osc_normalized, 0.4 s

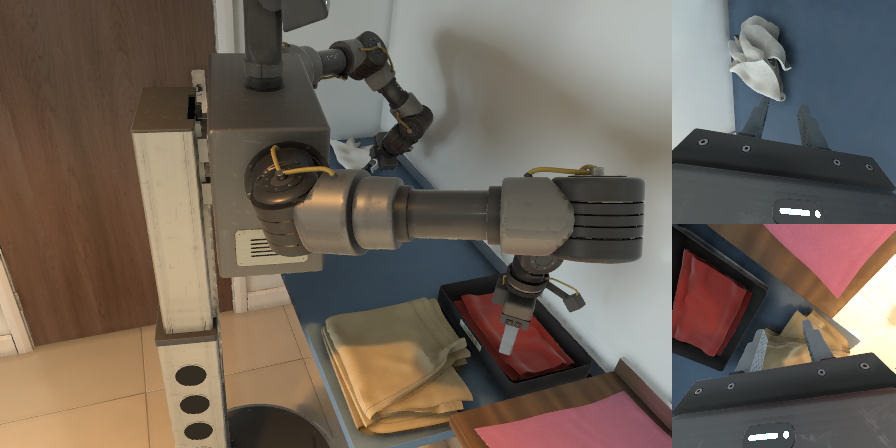R 471 -249 193, 0 0 -100, -56 -83 0, 50. L 445 644 91, -13 69 -71, 7 -71 -70, 41. Base. Camera -15 -912 924, 18 81 -56, 98 -18 5

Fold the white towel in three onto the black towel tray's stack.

[-0.029, -0.004, -0.004, 0.001, -0.003, 0.055, 0.09, -0.014, 0.226, -0.108, 0.058, -0.047, 0.063, 0.26, 0.000, 0.000, 0.000]
